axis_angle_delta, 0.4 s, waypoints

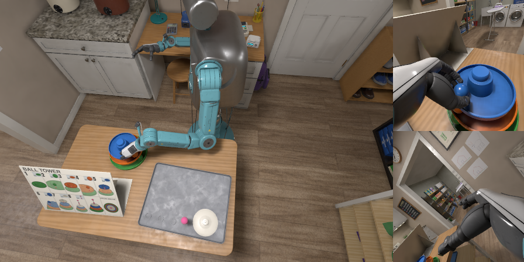R 428 -157 236, 34 94 0, 94 -34 3, 96, tips 15 -12 123, 21 106 124, 4 106 125. L 481 407 118, 36 -39 -85, -74 -68 0, 34, tips 14 -22 124, 21 -71 125, 4 -72 125. Base. Camera 100 835 1075, 1 -48 -88, -100 4 -4

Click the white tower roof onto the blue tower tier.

right position: 0.0 0.0 0.1
left position: -1.8 1.5 3.9; gripper: 5.1; thumb: 0.1 0.8 0.0; index: 0.0 -0.9 0.0; middle: 0.0 -0.8 0.0
base: 0.0 0.0 0.0
